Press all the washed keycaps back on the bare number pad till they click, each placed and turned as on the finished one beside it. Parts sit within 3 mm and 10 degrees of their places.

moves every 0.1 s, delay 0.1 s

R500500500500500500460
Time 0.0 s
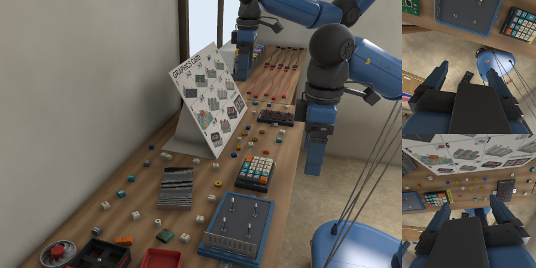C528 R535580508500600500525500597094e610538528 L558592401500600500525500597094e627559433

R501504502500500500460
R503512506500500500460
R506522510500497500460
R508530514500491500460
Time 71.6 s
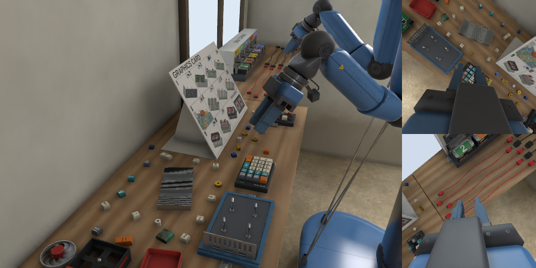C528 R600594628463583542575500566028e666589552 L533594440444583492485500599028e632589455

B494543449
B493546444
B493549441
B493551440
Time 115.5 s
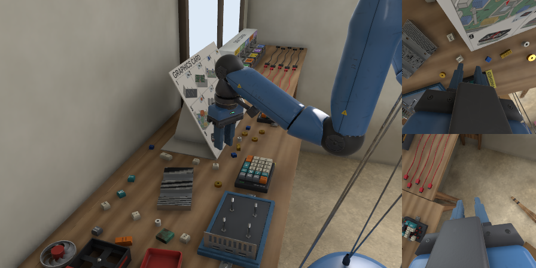C528 R649594583489582556598500519028e668589484 L511623465497600503573500568028e577589424

L447500475498481499500
L446499477498482497500
L445499480498482497500
L443499483499481499500
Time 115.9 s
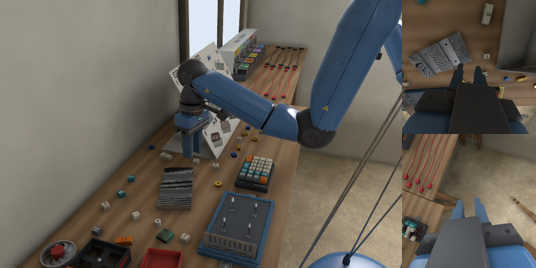C528 R649594583489582556598500519028e668589484 L492623455499600501554500584028e564587428

L442499487500481501500
L443500490500482501500
L447505494499482501500
L453511498499482501500
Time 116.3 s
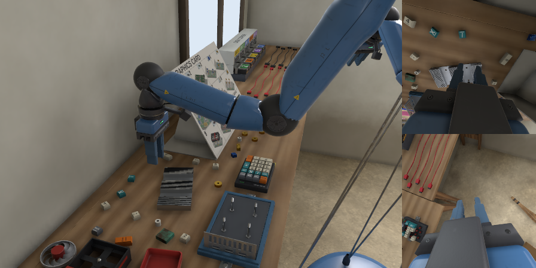C528 R649594583489582556598500519028e668589484 L467623449501600500528499596028e543579430

L468518499500485501500
L483521500500489501500
L494516501500494501500
L498509501
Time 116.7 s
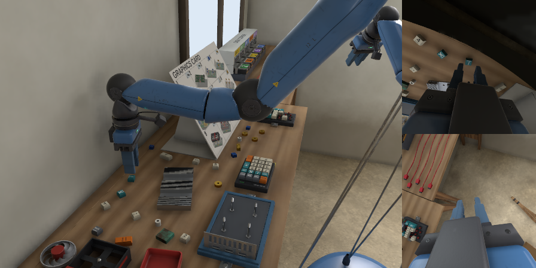C528 R649594583490583556598500519028e668589484 L452632448501600500505500600028e530571432

L500505500
L500502500
hold
hold
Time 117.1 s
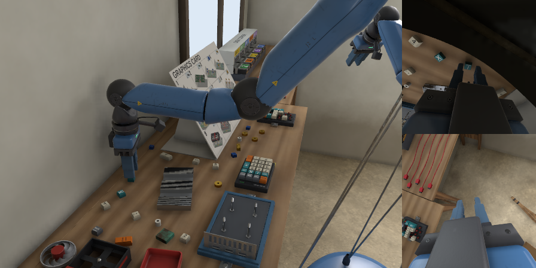C528 R649594583490582556598500519028e668589484 L452634448500600500505500600028e530571432

L500500500
hold
L500501500
L499505499
L498510499
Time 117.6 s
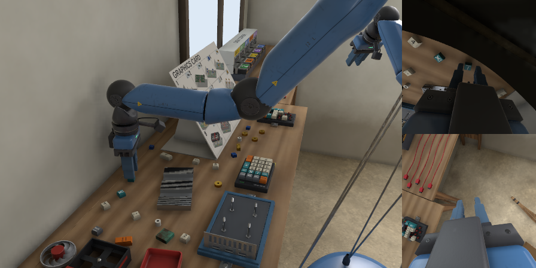C528 R649594583490582556598500519028e668589484 L452635448500600500505500600028e530571432

L498509499
L499506500
hold
hold
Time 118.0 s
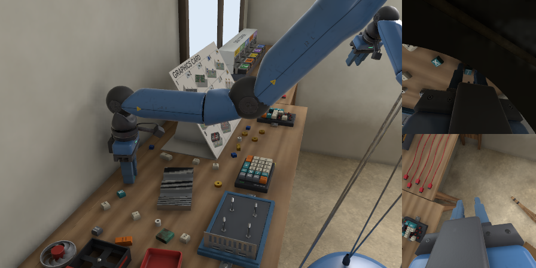C528 R649594583490582556598500519028e668589484 L451638448500600500505500600028e529570432

L500499500500501500485
hold
hold
hold
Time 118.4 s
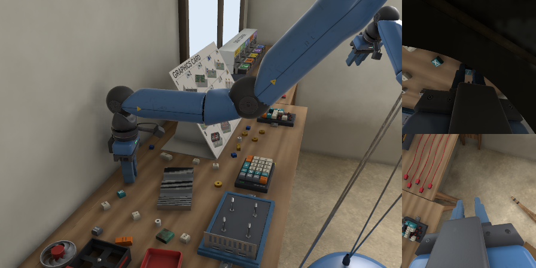C528 R649594583490582556598500519028e668589484 L451638448500600500506500600017e529570432

hold
hold
L500500500500500500495
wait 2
L501491500
L502482499500501500500
L508474498500507500500
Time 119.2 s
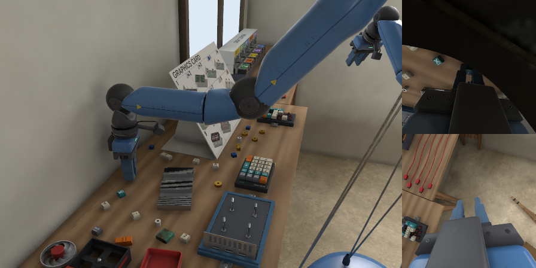C528 R649594583490583556598500519028e668589484 L452634448500600500506500600017e530571432

L517469496500515500500
L533475495500524499500
L548484495500530499500
L557493499500533499500
